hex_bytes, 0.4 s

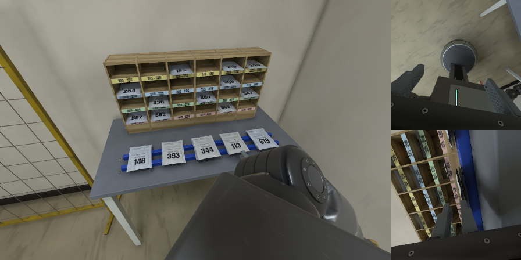R 233 589 534, -20 0 98, 0 100 0, 17. L -274 112 -47, 0 100 0, 55 0 83, 110. Base. Head -57 39. Camera 1401, 0 63 78, 100 0 0

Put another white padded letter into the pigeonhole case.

7F18778DB800800800D7B800800800800800800000800800800800800
